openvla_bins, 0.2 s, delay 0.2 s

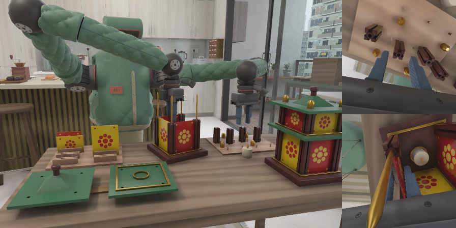R 2 15 971, 0 98 22, 49 19 -85, 20. L 308 30 1035, 0 98 22, -91 9 -40, 39. Camera 1115, 1 -98 -22

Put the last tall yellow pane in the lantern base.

128 124 127 128 128 128 46 128 128 128 128 128 128 90
